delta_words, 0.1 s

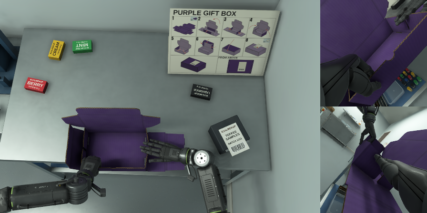R -3 1306 265, -51 85 12, -83 -52 20, 26, tips 47 87 63, 18 124 77, 4 128 88, -14 121 82, -33 100 75. L -231 1259 213, 2 100 5, -17 6 -98, 0, tips 13 -29 103, 17 -40 104, 4 -38 103, -11 -38 103, -23 -40 92. Base. Camera 2160, 0 94 34, 100 -1 0

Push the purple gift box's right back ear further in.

R left 1 down 7 near 1 tipright 1 close 4t500500500i507494506m500500499r497495505l500503497 L right 0 tipaway 0t501473487i498520488m500509494r500500500l500500500 B500500500
